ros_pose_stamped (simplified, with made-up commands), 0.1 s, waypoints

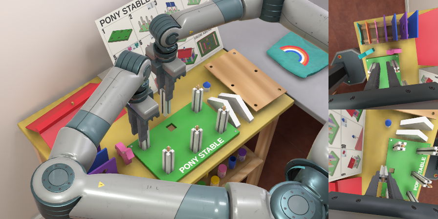R 626 20 858, 1 -1 -100, -100 7 -1, 24. L 542 204 906, -1 -1 -100, 100 -7 -1, 21. Base. Camera -26 666 1908, 45 -44 -78, -70 -71 0
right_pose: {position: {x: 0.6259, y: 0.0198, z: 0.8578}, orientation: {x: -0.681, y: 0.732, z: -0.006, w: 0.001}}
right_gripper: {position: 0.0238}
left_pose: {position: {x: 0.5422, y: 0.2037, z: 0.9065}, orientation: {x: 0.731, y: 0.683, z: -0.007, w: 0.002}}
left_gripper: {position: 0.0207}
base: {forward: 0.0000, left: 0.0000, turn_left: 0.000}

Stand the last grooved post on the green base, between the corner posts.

right_pose: {position: {x: 0.5830, y: 0.0368, z: 0.8481}, orientation: {x: -0.683, y: 0.730, z: -0.001, w: -0.002}}
right_gripper: {position: 0.0007}
left_pose: {position: {x: 0.6221, y: 0.2607, z: 0.9057}, orientation: {x: 0.730, y: 0.683, z: -0.002, w: 0.000}}
base: {forward: 0.0000, left: -0.0004, turn_left: 0.000}
